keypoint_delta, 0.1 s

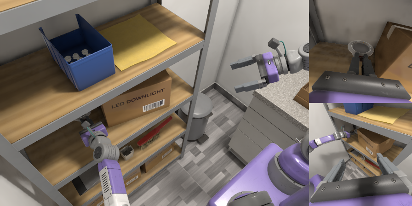R 285 571 569, -87 49 9, 6 -8 100, 94. L -288 812 546, -54 27 80, 83 0 56, 14. Camera 933, 0 78 62, 100 0 0

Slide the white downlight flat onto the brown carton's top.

R500500500 L514485499478497485502498498
